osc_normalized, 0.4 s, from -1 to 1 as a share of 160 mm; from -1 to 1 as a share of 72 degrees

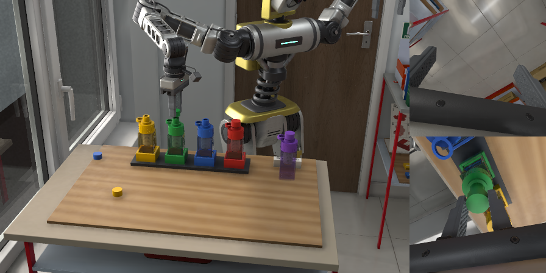R 172 -484 198, -1 0 -100, 61 -79 0, 29. L 277 293 455, 0 0 -100, 0 100 0, 110. Base. Camera 1627 -1169 847, -80 43 -42, 48 88 0

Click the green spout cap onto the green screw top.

[-0.002, 0.000, -0.023, 0.000, 0.000, 0.000, 0.66, 0.000, 0.000, 0.000, 0.000, 0.000, 0.000, -1.00, 0.000, 0.000, 0.000]
